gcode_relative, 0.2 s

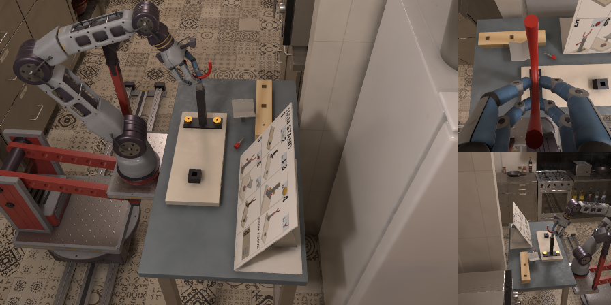R 572 27 234, 47 1 -88, 0 -100 -1, 9, tips 18 -12 146, 18 14 146, -18 4 145, -18 -5 145. Base. Camera 784 -1029 1121, -6 64 -76, 100 7 -2

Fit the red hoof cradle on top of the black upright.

G91 G1 X0.1 Y0.0 Z-12.2 A0.0 B0.0 C0.0 S0.0
